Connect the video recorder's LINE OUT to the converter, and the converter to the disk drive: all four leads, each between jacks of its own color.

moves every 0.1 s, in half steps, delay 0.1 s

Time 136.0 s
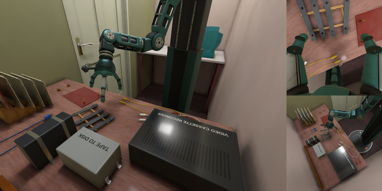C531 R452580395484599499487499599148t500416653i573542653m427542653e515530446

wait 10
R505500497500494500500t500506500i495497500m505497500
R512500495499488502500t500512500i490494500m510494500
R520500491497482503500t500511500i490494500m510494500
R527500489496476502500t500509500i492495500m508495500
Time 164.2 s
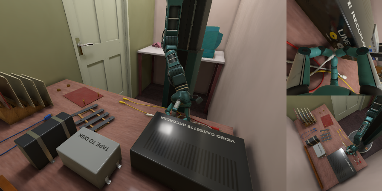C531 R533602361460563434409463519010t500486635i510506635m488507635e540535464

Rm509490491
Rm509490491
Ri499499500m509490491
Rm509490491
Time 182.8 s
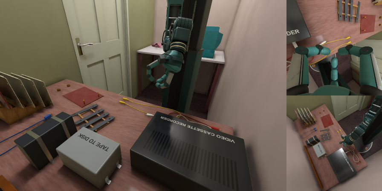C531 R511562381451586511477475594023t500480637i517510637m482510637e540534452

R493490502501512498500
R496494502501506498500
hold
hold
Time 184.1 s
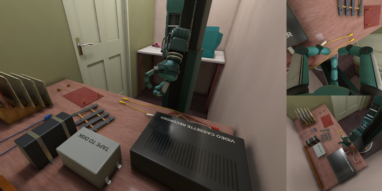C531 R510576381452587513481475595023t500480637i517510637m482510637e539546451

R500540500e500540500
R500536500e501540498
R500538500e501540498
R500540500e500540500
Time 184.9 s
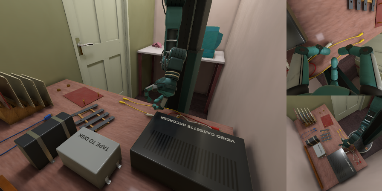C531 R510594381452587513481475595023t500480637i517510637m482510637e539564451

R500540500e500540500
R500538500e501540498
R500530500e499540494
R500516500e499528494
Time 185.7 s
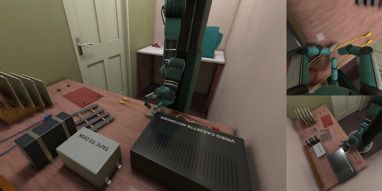C531 R510601381452587513481475595023t500480637i517510637m482510637e539574450

hold
R494510501498498499500t500501499i499499499m501499499
R487520503498494496500t500503499i496498498m504498498
R486526504498492496500t500501499i499499499m501499499
R487528503500492497500t500502499i497498498m503498498
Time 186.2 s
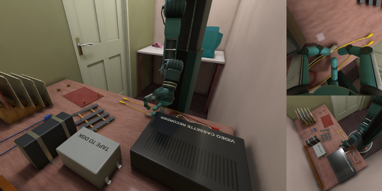C531 R508605381453588511477476594019t500482636i515509635m485509635e539575453

R493526502t500500501i501501501m499500501
R497518500498498499500
R500508500
R500502500500500500500
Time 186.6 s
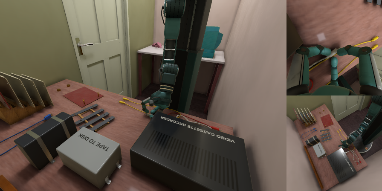C531 R507608382454588509475477594019t500482636i516509636m484509636e539575455

hold
Rt500505500i496498500m504498500
hold
Rt500501499i499499499m501499499
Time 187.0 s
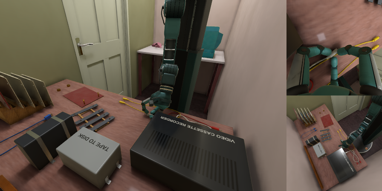C531 R507608382454588510475476594014t500485637i513507636m486508637e539575454

Rt500502498i497498498m503498498
Rt500504497i495497497m506497496
Rt500505497i494497496m507496496
hold
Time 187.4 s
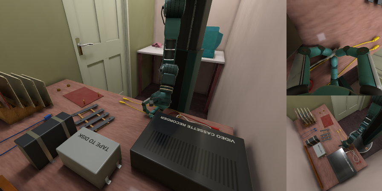C531 R507608382454588510475476594011t500485636i509505633m487508636e539575454

Rt500506497
R495500503i499499500
R485500506
R474500510
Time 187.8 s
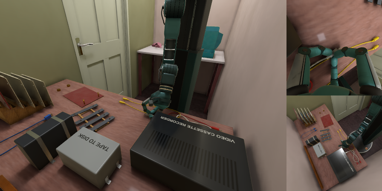C531 R505608382454588510475476594009t500485637i507504632m487508636e539575455

R463500511t500505497i501500501m506496496
R457500508500502503500t500504497i502501501m505497497
R458500504501502506500
R466500500i502501501m504497497
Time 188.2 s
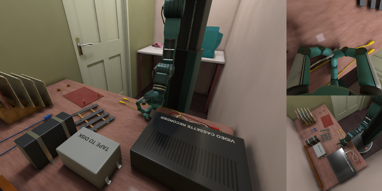C531 R497608384452587510476476594010t500485637i508505633m487508636e538575455

R474500500500502503500
R483500499t500502499m502499499
R493500499502500501500t500500501i499500500m501500500
Rt500499500i500500499m499500500
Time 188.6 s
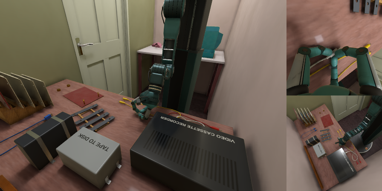C531 R493608384451587511477475594011t500485637i509505633m487508636e538575453

R500500500t500498500i501501500m498501500
Rt500497499i502501500m497502500
Rt500496500i506504502m497502500
Ri506504502
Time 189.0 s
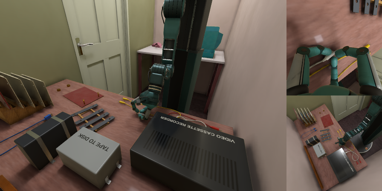C531 R493608384451587511477475594016t500482637i511506634m484509636e538575453

Rt500498500i505503502
Ri503502502
hold
R500502500
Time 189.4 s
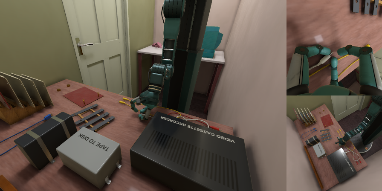C531 R493608384451587511477475594022t500480637i516509636m483510636e538575453

R500506500
R500510500
R500512500
hold
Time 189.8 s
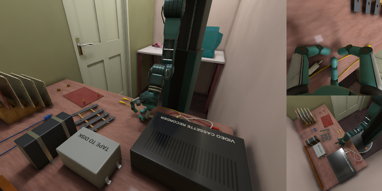C531 R493609384451587511477475594022t500480636i517510636m483510636e538575454

R500510500t500503500i498499500m502499501
R500510500t500505500i496498500m503498501
hold
Rt500499500i499499499m501500500
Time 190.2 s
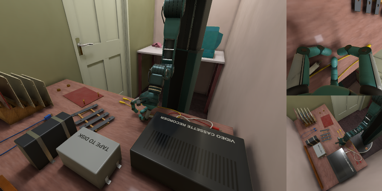C531 R494610384452587511476475594015t500485636i513508636m486508636e538575454

Rt500502499i497498498m503498499
Rt500504498i494497496m506497497
Ri494496496m506496497
Rt500503498
Rt500502500i498499500
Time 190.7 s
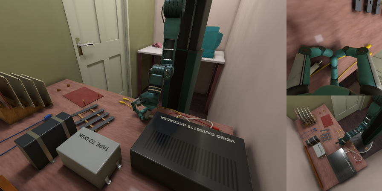C531 R494610384452587511477475594004t500489634i508504632m491505632e538575454

Rt500500501i500500501m500500501
Ri501501502m499501502
Rt500499501i501501502m499501503
Rm498501503
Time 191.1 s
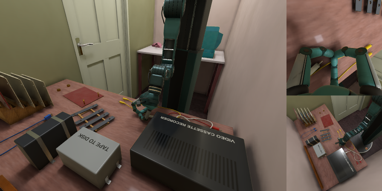C531 R494610384452587511477475594003t500489634i508505634m491505633e538575454

Rt500499502i501501502
hold
R499496502t500498501i502501501m497502503
R500480500t500496501i504502501m495503503
R511474496496504492500t500494501i506504501m494504503
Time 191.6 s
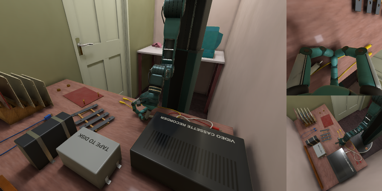C531 R494608384451587511477475594009t500487636i510506636m489506635e538575453

R527478489494510479500t500495500i506503500m495503501
R537488486492514472500i504502500
R538494485491514470500
R534504487492512472500
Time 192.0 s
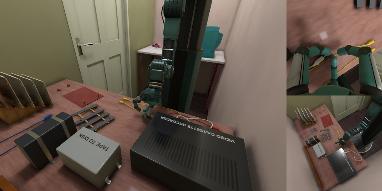C531 R501605381470595509481484597020t500482636i516509636m484509637e536574450

R526516490492510478500
R517522496496506486500
R507522498
R502516501
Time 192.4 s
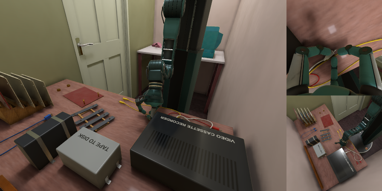C531 R506609380481598508485489598020t500482636i516509636m484509637e536574450

R500506500
hold
Rt500504500i497498500m503498500
Rt500505500i496498500
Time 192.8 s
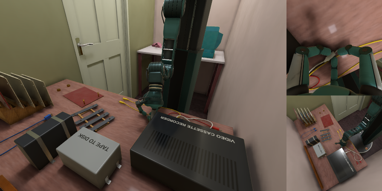C531 R506610380481598507485489598020t500482636i516509636m484509636e536574451

Ri496498500m504498500
Rt500499500i499499499m501500500
Rt500502499i497498498m504498498
Rt500505497i495497496m506496496
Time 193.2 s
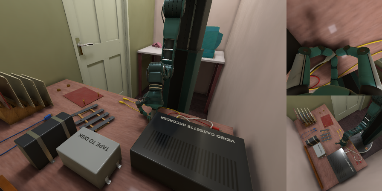C531 R506610380480598507485489598013t500485636i512507635m487508636e536574451

Ri494497496m507496496
Rt500505497
R496500502t500505497m507496496
R483500504
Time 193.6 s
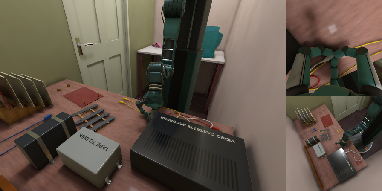C531 R506610380480598507485489598009t500486636i508505633m487507636e536574451

R470500509500498503500i497498499
R458500510501494506500
R452500507502490510500i498499499
R451500506504488514500t500504498i499500500m505497497
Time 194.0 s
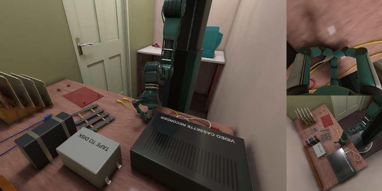C531 R498610381477597507482489598008t500486636i508505633m488507636e535574450

R453500503504486514500
R463500501504488511500
R474500500502492510500t500503498
R486500501t500501499i502501501m502499498
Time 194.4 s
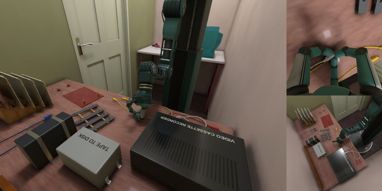C531 R489609382467594507474483595009t500486636i508505634m487507636e534574449

Rt500496500i506504502m498501500
Rt500494500i508505502m496503500
Ri507504502m495503501
Rm495503501
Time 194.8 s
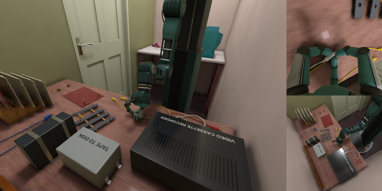C531 R488609382466594507474483595019t500481636i515509636m485509636e534574449

hold
Rm496502501
R501496498
R503482500502498501500m497502502
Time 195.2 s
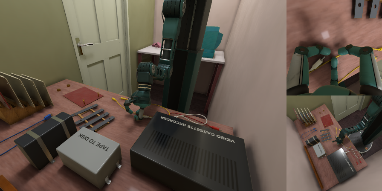C531 R488609382467594507474483595023t500480636i517510636m483510636e533574449

R510470498502496507500m499500501
R527470496504494517500m501499500
R538474495505492522500
R532480495503492518500m502499500
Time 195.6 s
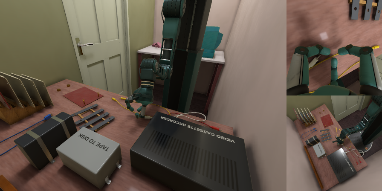C531 R492604381458591508472479594024t500480636i517510636m481511637e536574449

R519488495501494511500
R510496498502498507500
R504498498
hold
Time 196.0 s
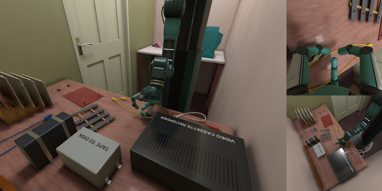C531 R496601381451587508471475592023t500480636i517510636m483510637e537574450

hold
hold
R488502495494496498500
R475506490492494494500
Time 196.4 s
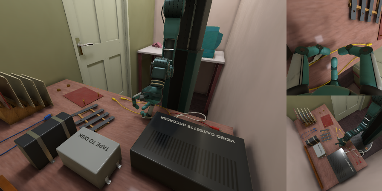C531 R495601380451587506470477592023t500480636i517510636m483510637e537574450

R461510484488492490500
R454512477485492487500
R455516479486492489500
R461522484488492490500
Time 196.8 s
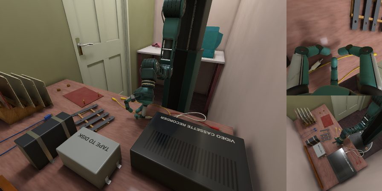C531 R485605375460591494462490592023t500480636i517510636m483510637e533574448

R478526492
R494522501
R508514512
R514504524
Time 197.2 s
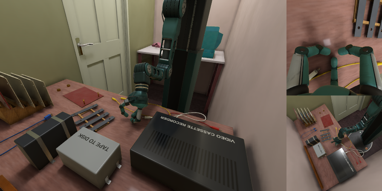C531 R484609376461592491461492592023t500480636i517510637m483510637e533574450

R519500534
R524500540
R524500543
R523500542
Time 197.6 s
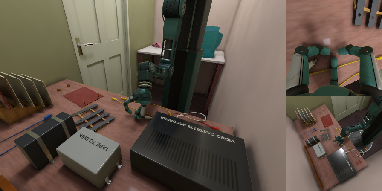C531 R489609385461592491461492592023t500480636i517510637m483510637e538575458

R519500534
R513498521
R508488509
R506476499500498500500
